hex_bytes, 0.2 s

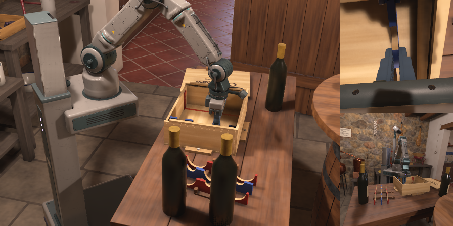R 172 823 1326, 0 100 1, -27 1 -96, 8. Base. Camera 913, 0 50 86, 100 0 0

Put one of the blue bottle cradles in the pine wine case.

8037FC8FA800800800FFF800800800
